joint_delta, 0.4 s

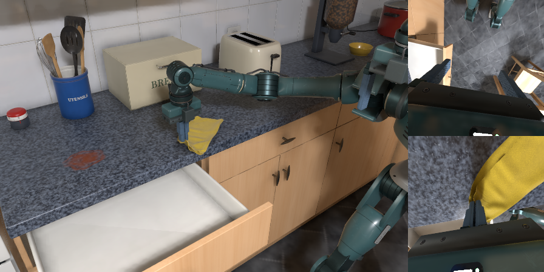R joints 70 57 -43 58 63 -110 -100, 501 -543 944, -1 0 -100, -100 -2 1, 2. L joints 144 6 -102 78 -37 97 -110, 351 -31 1201, 0 0 -100, 0 100 0, 110. Torso joints 332. Camera 949 217 1503, -48 -69 -54, -82 57 -1

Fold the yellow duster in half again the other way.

R496517506526514489473498 L501500500501500499501500
